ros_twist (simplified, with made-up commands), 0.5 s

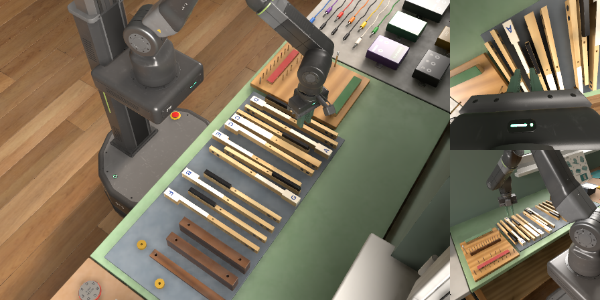R 586 75 113, 0 1 -100, -32 -95 -1, 18. Base. Camera 918 -766 1258, -33 45 -83, 81 59 -1

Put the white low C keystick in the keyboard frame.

twist: {linear: {x: -0.021, y: -0.154, z: -0.037}, angular: {x: 0.00, y: 0.00, z: 0.54}}
gripper: {position: 0.018}
cmd_vel: {linear: {x: 0.000, y: 0.000}, angular: {z: 0.000}}
